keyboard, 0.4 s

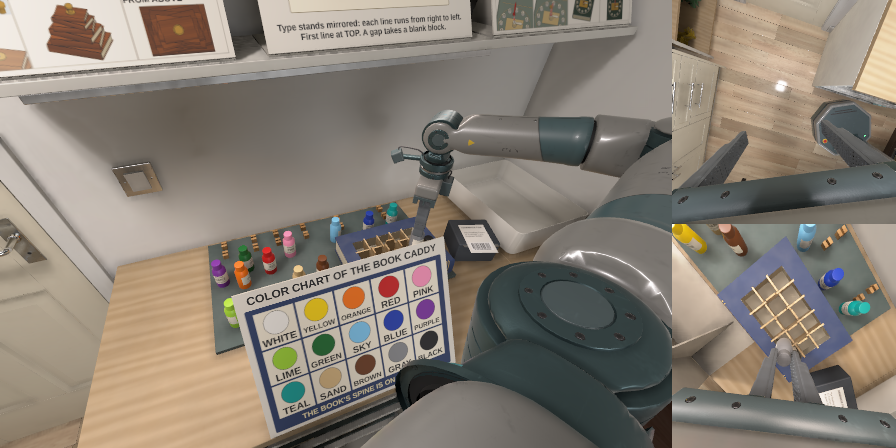R 215 524 568, 0 100 0, 42 0 91, 23. L -656 362 -199, 0 100 0, 71 0 71, 128. Base. Head -45 42. Camera 694, 0 67 74, 100 0 0

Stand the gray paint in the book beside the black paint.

R> f17 x23
